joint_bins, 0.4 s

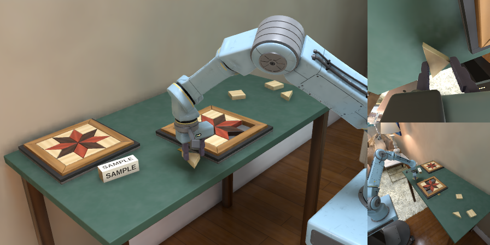R joints -52 48 -40 94 21 61 -1, 553 247 53, 0 0 -100, -32 -95 0, 39. Torso joints 462. Base. Camera -182 957 659, 65 -62 -44, -70 -71 -4

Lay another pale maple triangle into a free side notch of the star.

175 133 140 101 109 143 65 104 128 128 128 128
